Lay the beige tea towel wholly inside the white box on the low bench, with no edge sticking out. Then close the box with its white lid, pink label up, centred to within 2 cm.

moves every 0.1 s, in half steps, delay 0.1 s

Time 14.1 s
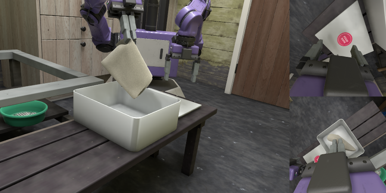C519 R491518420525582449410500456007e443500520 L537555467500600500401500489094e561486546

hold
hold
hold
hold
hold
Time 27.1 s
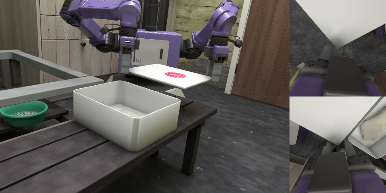C519 R479553470498600500511500401043e416505525 L565552470502600501488500599040e589488548

R397500445e462528507 L376500443
R400500445e469524506 L377500445
R401500446e476522504 L378502446
R411502450e482520501 L388504450
R429508460e487520499 L405510459
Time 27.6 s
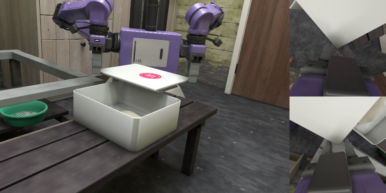C519 R456553458498600500511500401042e409510526 L541552458502600501488499599040e569499535

R453512473 L429514472
R477512486 L455514483
R496508493 L473510493
hold
hold
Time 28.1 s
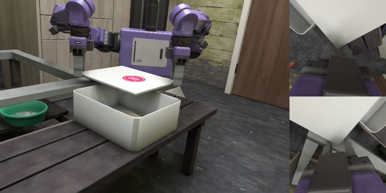C519 R446555453498600500511500401042e407513526 L531555453502600500488500599040e561506531

R510498501500500497490
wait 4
R511504500 L489506500
R513510499 L487512499
R513516496 L489518497
R513514496 L489518497
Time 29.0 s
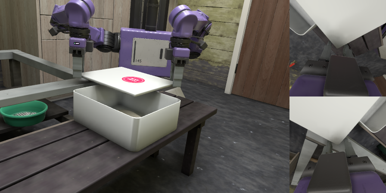C519 R446557452498600500511500401041e407513526 L531556453502600500488500599040e561507531

R514508497 L489512500
R513504499
hold
hold
R510500501500498497539 L490502501500500503540
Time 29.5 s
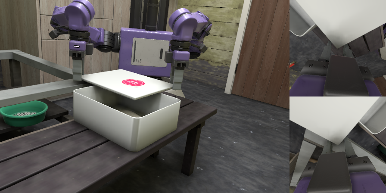C519 R446558452498600500511500401041e408514525 L531558453501600500488500599040e561507531

R507498501 L493500501
L500498500
R497494500 L503494500
R497490500 L501490499
R499482501500502497500 L500482500
